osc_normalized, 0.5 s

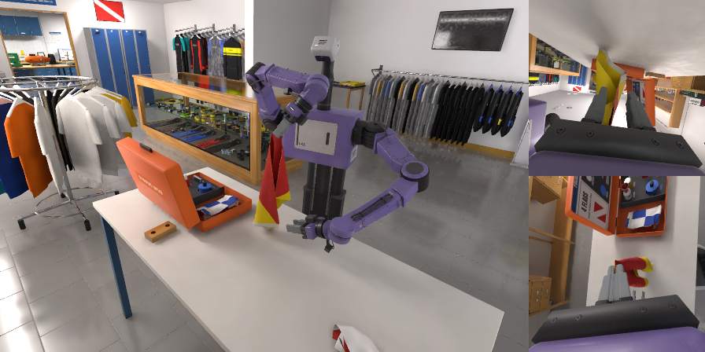R 438 -31 470, 26 -54 -80, -95 0 -31, 2. L 482 74 127, -18 -92 -34, 98 -19 0, 36. Base. Camera 1385 456 776, -79 -45 -41, -51 86 2

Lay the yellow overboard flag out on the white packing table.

[-0.001, -0.002, 0.000, 0.000, 0.000, 0.000, 1.00, -0.002, -0.024, -0.007, 0.000, 0.000, 0.000, 0.24, 0.000, 0.000, 0.000]
